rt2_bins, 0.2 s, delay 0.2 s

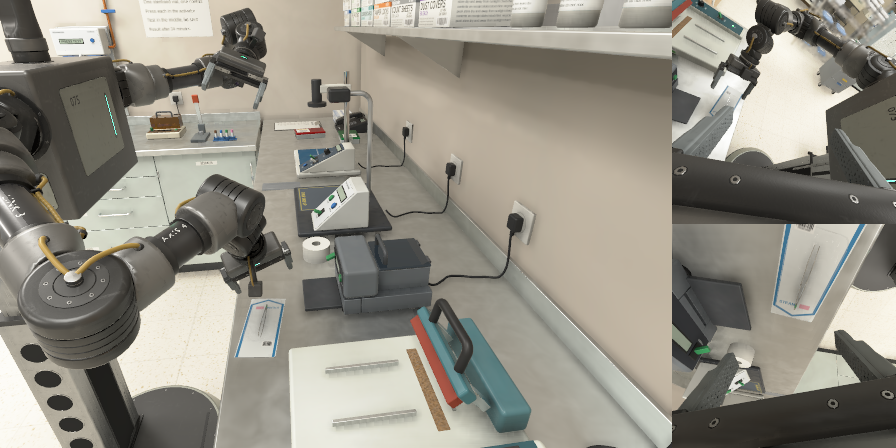R 464 -189 127, 9 53 -84, -93 -25 -26, 110. L 415 73 468, -23 -83 -51, -92 3 38, 110. Camera 535 -896 608, 11 88 -46, 99 -13 -1

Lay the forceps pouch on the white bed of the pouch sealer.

0 117 144 114 102 149 121 0 128 128 128 128 128 128 0
